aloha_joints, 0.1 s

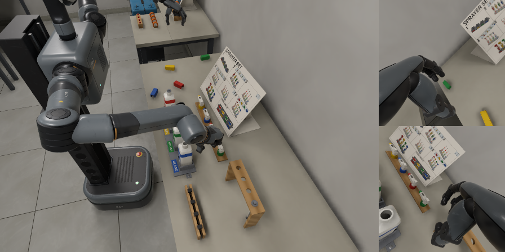R joints 87 99 -97 111 113 -37 -18, 564 -351 980, -1 0 -100, 80 60 -1, 24, tips 18 18 108, 26 74 109, 6 44 75, -13 41 66. L joints 70 128 -74 125 101 -44 18, 473 472 1081, 0 0 -100, -100 0 0, 68, tips 17 -4 124, 27 -89 125, 6 -89 125, -13 -41 66. Torso joints 645. Base. Camera 450 -871 1720, 5 64 -76, 100 -8 0
[1.221, 2.241, -1.292, 2.190, 1.756, -0.764, 0.308, 0.71, 0.017, -0.004, 0.124, 0.027, -0.089, 0.125, 0.006, -0.089, 0.125, -0.013, -0.041, 0.066, 1.512, 1.720, -1.692, 1.929, 1.973, -0.645, -0.310, 0.25, 0.018, 0.018, 0.108, 0.026, 0.074, 0.109, 0.006, 0.044, 0.075, -0.013, 0.041, 0.066, 0.645, 0.000, 0.000, 0.000]

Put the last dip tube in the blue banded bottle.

[1.221, 2.241, -1.292, 2.190, 1.756, -0.765, 0.308, 0.71, 0.017, -0.004, 0.124, 0.028, -0.089, 0.125, 0.006, -0.089, 0.125, -0.013, -0.041, 0.066, 1.489, 1.693, -1.700, 1.830, 1.902, -0.611, -0.176, 0.25, 0.018, 0.018, 0.107, 0.027, 0.075, 0.109, 0.006, 0.044, 0.074, -0.013, 0.041, 0.066, 0.645, 0.000, 0.000, 0.000]
